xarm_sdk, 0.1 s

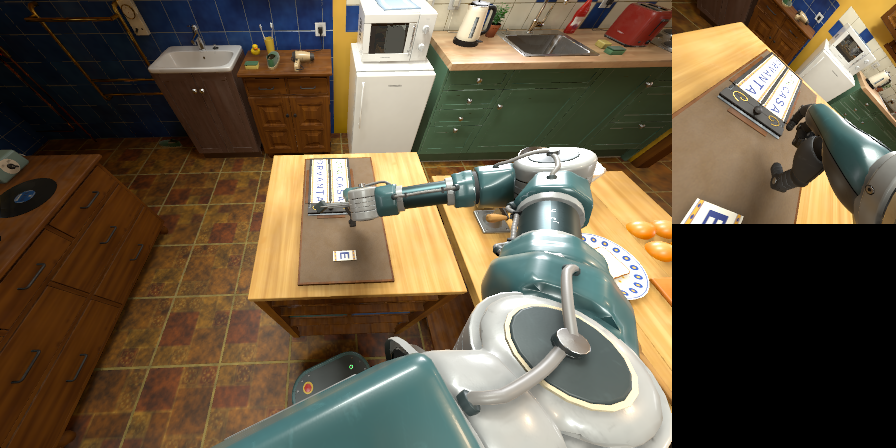R 511 -236 95, 5 -3 -100, 95 -30 6, 38, tips 15 11 114, 15 83 114, 7 43 74, -10 41 65, -22 40 58. Base. Head -22 56. Camera 120 -32 683, 52 -21 -83, -38 -93 0
arm.set_servo_cartesian([510.8, -236.5, 95.3, 176.7, 0.7, 72.4])
arm.set_gripper_position(333)
arm.move_thumb(14.6, 10.7, 113.9)
arm.move_index(15.4, 83.2, 114.2)
arm.move_middle(6.6, 43.5, 73.6)
arm.move_ring(-9.7, 40.9, 64.9)
arm.move_little(-21.8, 39.8, 58.0)
base.move(0.0, 0.0, 0.0)
head.move(-22.1, 55.7)

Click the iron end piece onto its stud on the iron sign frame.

arm.set_servo_cartesian([478.5, -245.4, 100.6, 176.0, -11.6, 72.5])
arm.set_gripper_position(331)
arm.move_thumb(14.5, 10.6, 113.5)
arm.move_index(15.4, 83.1, 114.3)
arm.move_middle(6.6, 43.5, 73.7)
arm.move_ring(-9.7, 39.9, 65.7)
arm.move_little(-20.9, 39.9, 58.7)
base.move(0.1, 0.1, 0.0)
